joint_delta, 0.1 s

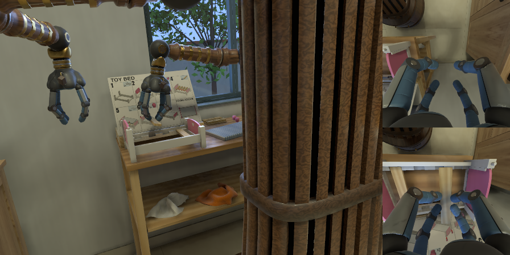R joints 3 64 -82 98 65 -88 46, 521 254 909, -1 22 -98, 72 68 15, 33, tips 0 -28 176, 24 4 176, 4 25 176, -26 -5 176. L joints 93 89 -99 117 84 -83 -23, 490 563 963, 0 0 -100, -69 73 0, 61, tips 0 40 178, 40 0 179, 0 -41 179, -40 0 178. Torso joints 344. Base. Camera -561 496 1144, 90 -34 -26, -38 -92 -8

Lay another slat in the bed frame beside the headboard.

R461493504454484521494485t500506497i491496496m496490495r510505495 L500500500500500500500499i501501501m501500499r500500500 B500500500
